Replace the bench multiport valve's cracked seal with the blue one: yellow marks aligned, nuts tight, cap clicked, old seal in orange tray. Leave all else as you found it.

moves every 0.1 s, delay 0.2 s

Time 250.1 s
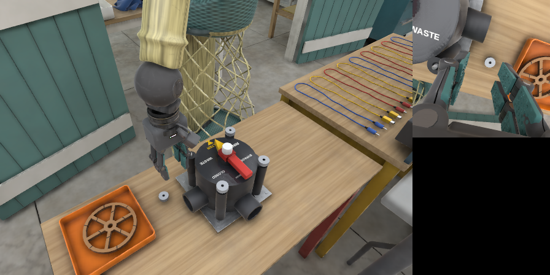C545 R478626354501600500422500437045e500459406

R490543499499490500500
R495531501499493500500
R499517501
R502506501
hold
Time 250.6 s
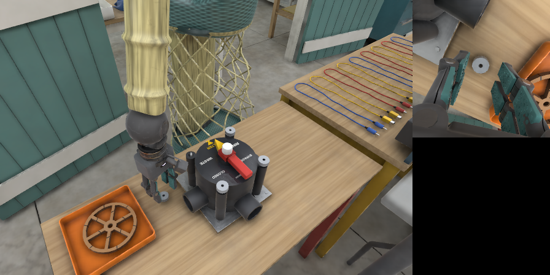C545 R470648354500600500436500424045e485477394

hold
hold
hold
hold
R500500501
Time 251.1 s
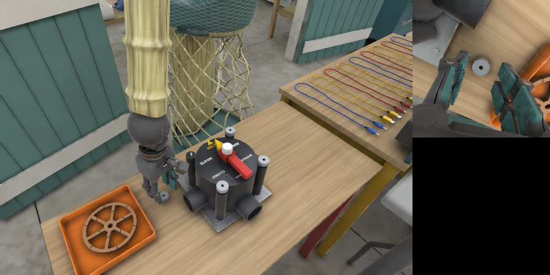C545 R471649354500600500436500423045e485477393

hold
hold
hold
hold
R501503502
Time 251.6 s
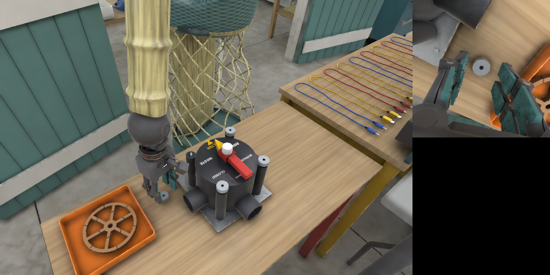C545 R471649354500600500436500423045e484478393

R501508502
R501511501
R500511499
R500511499
R500509500
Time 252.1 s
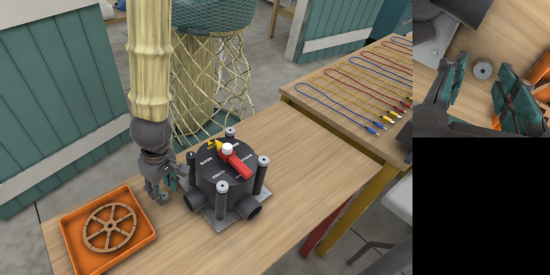C545 R471652354500600500436500423045e484481392

R500505501
hold
hold
R501498501500499500472
hold
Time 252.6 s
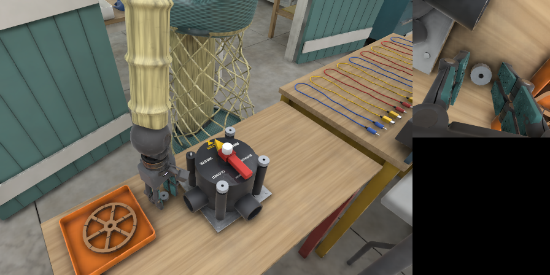C545 R471657354500600500436500423045e483484390

R501499501500500500500
hold
R500500500
hold
hold
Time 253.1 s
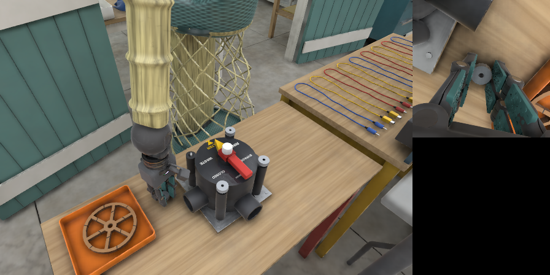C545 R471656354500600500436500423025e483484390

R500489501500499500500
R500477501500497500500
R502461502500492500500
R504450503500487500500
R508444506500484501500e510456526
R512445509500482501500e512458528
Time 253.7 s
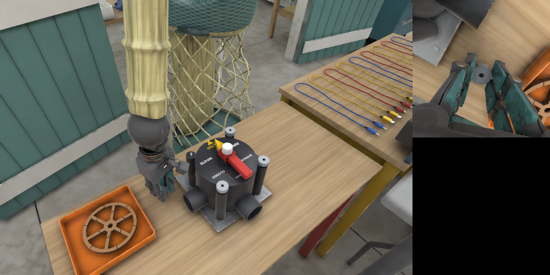C545 R471648354500600500441500419025e483476394

R519448512500481501500e511461528
R525454515500481500500e511465528
R532467520501483500500e515474522
R535483522501485500500
R528499516501489500500
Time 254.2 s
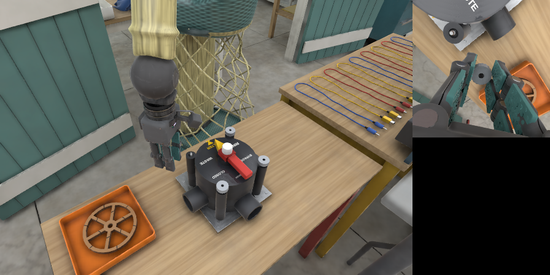C545 R477622358500600499467499406025e489452410

R517511508501494500500
R508510504
R503502503500499499500
R502498502
R501498502499500500500
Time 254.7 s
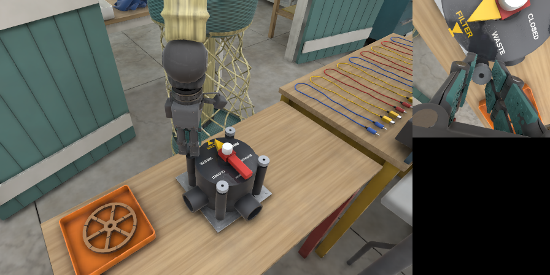C545 R491618366500600501487500401025e495449413

hold
hold
hold
hold
R500499501
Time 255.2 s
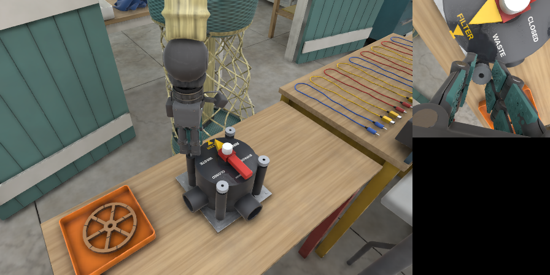C545 R492618366500600500487500401025e494449413

R499499500
hold
hold
hold
hold
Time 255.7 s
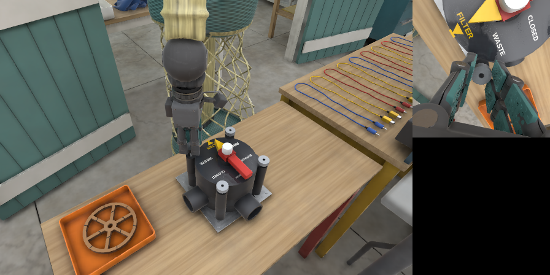C545 R491618366500600500487500401025e494449413

R501502501
R500504500
R500506500
R501507500
R501506501
